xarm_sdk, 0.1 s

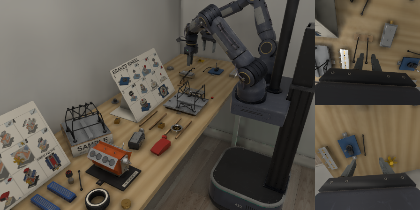R 502 -328 145, 0 0 -100, 98 -18 0, 70. L 504 -19 144, 4 -1 -100, 3 -100 1, 22. Base. Camera -188 1421 751, 48 -72 -50, -84 -54 -3
right.set_servo_cartesian([502.0, -328.5, 144.8, 179.8, -0.2, 79.5])
right.set_gripper_position(542)
left.set_servo_cartesian([503.5, -19.4, 143.9, 179.6, -2.4, 1.5])
left.set_gripper_position(173)
base.move(0.0, 0.0, 0.0)

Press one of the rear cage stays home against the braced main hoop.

right.set_servo_cartesian([502.0, -328.4, 144.8, 179.8, -0.1, 79.5])
left.set_servo_cartesian([503.5, -18.4, 143.6, 179.6, -2.5, 1.6])
base.move(0.1, -0.1, 0.0)
